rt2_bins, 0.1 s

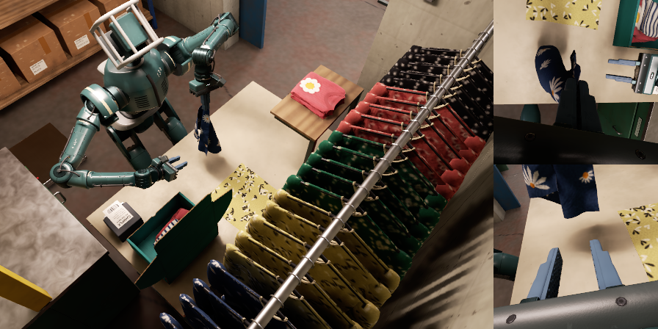R 416 -121 178, -1 90 -44, 100 1 1, 34. L 425 43 402, 20 -21 -96, -12 -97 19, 2. Base. Camera 1166 -603 1501, -34 42 -84, 75 66 3

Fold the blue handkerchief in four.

0 128 128 128 128 128 128 175 128 128 128 128 128 128 255 128 128 128
